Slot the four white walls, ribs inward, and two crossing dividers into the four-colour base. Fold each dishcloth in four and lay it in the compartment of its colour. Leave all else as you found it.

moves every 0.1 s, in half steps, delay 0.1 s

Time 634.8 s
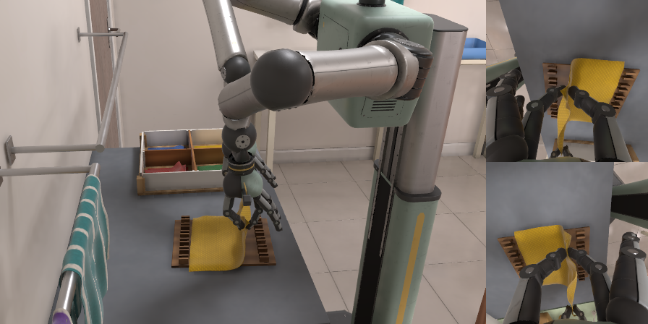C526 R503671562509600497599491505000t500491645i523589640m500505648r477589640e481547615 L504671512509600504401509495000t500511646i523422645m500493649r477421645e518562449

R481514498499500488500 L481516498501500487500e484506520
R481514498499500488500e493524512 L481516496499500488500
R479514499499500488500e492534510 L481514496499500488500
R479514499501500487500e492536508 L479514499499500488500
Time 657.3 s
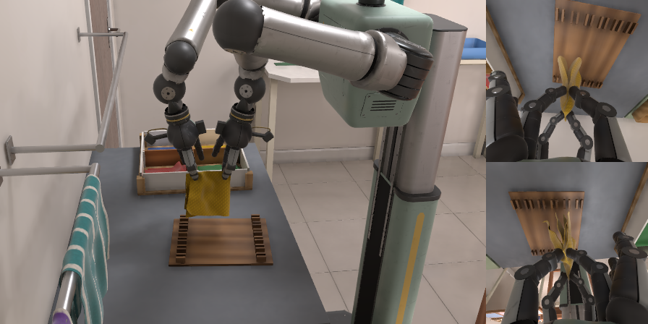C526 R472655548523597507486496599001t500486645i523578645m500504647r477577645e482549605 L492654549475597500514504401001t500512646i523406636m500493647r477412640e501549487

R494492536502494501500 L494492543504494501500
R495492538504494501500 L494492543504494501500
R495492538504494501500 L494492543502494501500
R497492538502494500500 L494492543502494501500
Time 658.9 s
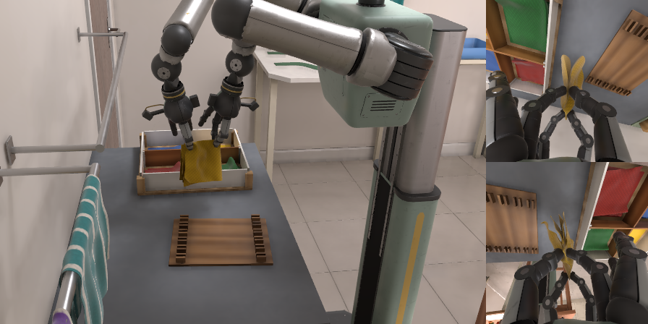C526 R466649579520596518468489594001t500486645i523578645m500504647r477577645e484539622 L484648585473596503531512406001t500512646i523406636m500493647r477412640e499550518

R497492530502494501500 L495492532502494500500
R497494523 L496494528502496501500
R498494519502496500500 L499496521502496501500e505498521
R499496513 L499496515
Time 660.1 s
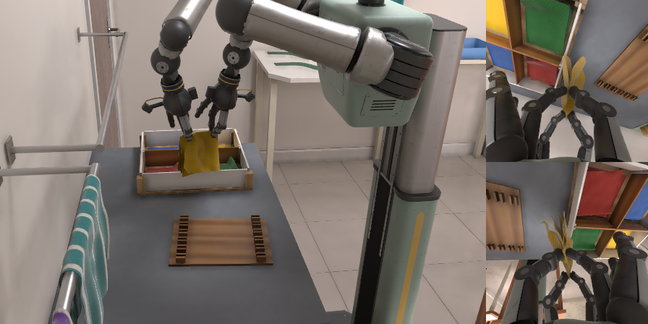C526 R464647590519596522463486592001t500486645i523578645m500504647r477577645e485536627 L482646597473596504537514408001t500512646i523406636m500493647r477412640e500550527

hold
L503498497
hold
hold
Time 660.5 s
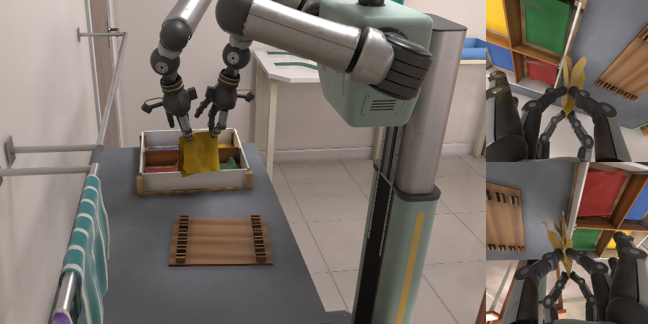C526 R463647590519596522463486592001t500486645i523578645m500504647r477577645e485536626 L482646597473596504537514408001t500512646i523406636m500493647r477412640e500550526

hold
hold
R503498497
hold
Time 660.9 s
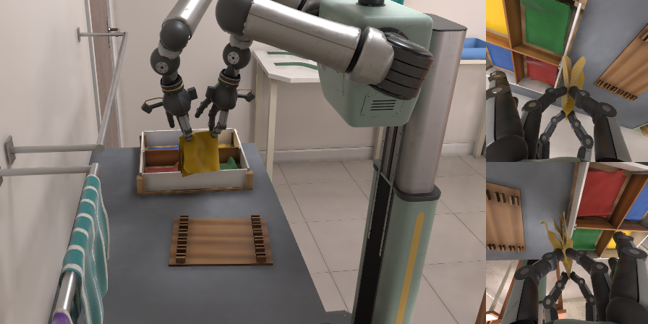C526 R463647590519596522463486592001t500486645i523578645m500504647r477577645e485536626 L482646597473596504537514408001t500512646i523406636m500493647r477412640e500550526

B500494498
B500484494
B501473489
B501463485
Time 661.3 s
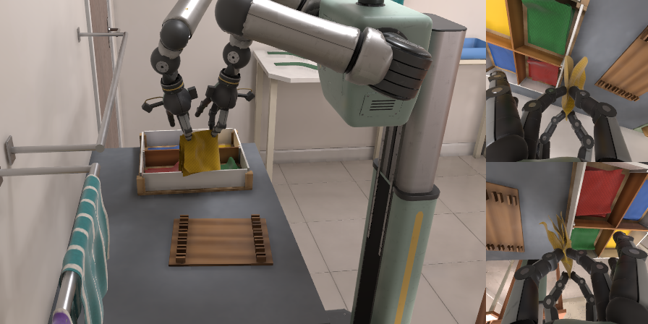C526 R463647592519595522464486592001t500486645i523578645m500504647r477577645e485536630 L482645599473596505536515408001t500512646i523406636m500493647r477412640e500550530

B500455482
B500449479
R504498501 B500443477
B500441476
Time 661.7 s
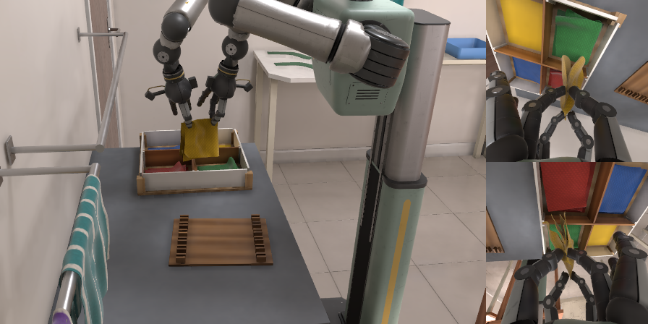C526 R462647615521596521468486594001t500486645i523578645m500504647r477577645e486536655 L480646621473596506532514406001t500512646i523406636m500493647r477412640e495550554

B500440475
B501441476
B501444477
B500449479
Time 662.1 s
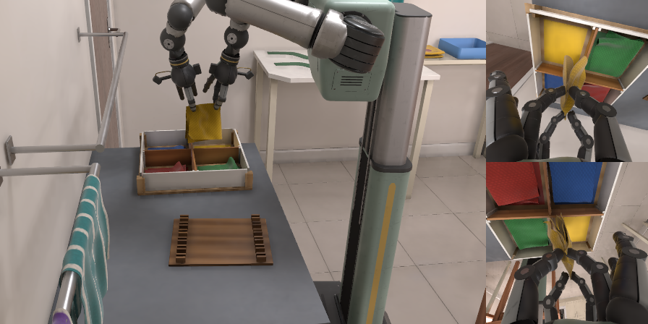C526 R462647655522596519476487596001t500486645i523578645m500504647r477577645e489536688 L481646659474596508524514404001t500512646i523406636m500493647r477412640e490550587

B500457482
B500465486
B500474490
B500485494
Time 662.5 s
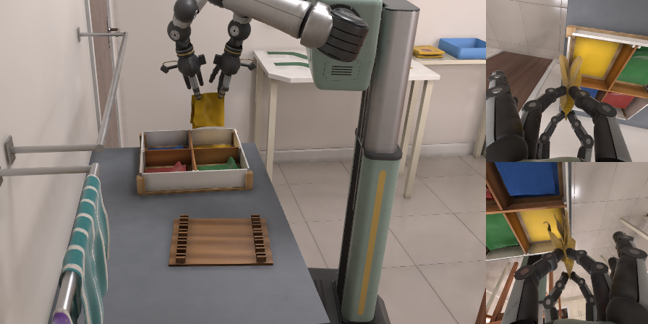C526 R465647682523596517481487597001t500486645i523578645m500504647r477577645e493536713 L484646685474596509519514403001t500512646i523406636m500493647r477412640e488550612

hold
L501498494
hold
hold
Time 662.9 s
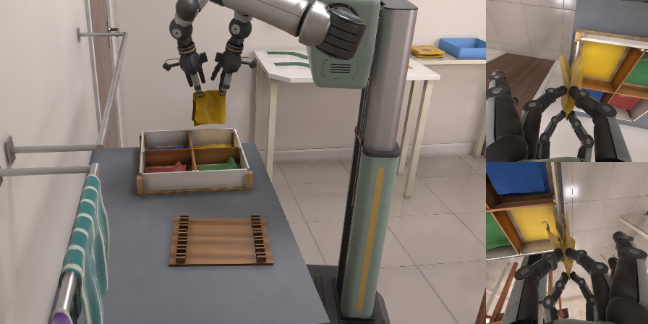C526 R465647686523596518482486597001t500486645i523578645m500504647r477577645e494536717 L484646689474596509518514403001t500512646i523406636m500493647r477412640e488550616

hold
hold
hold
hold
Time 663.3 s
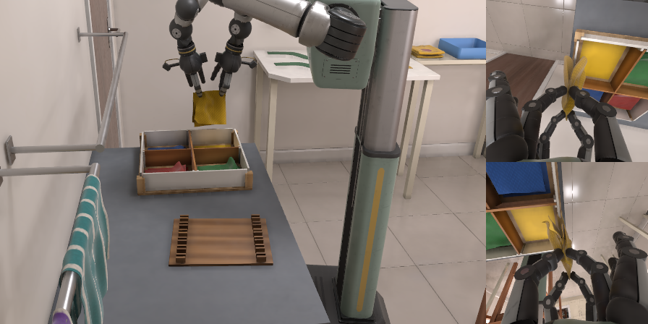C526 R465647686523596517482487597001t500486645i523578645m500504647r477577645e494536718 L484646690474596509518514403001t500512646i523406636m500493647r477412640e489550617

hold
hold
hold
hold
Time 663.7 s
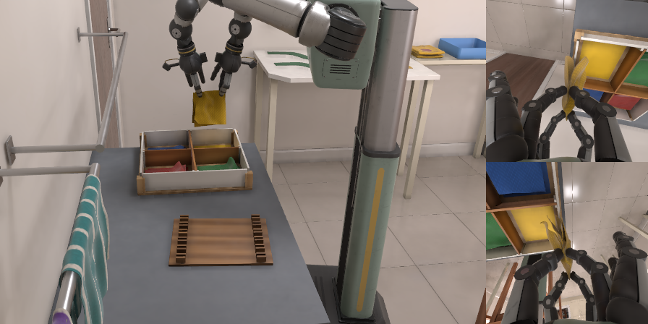C526 R465647686523596518482486597001t500486645i523578645m500504647r477577645e494536718 L484646689474596509518514403001t500512646i523406636m500493647r477412640e488550617

hold
hold
hold
hold
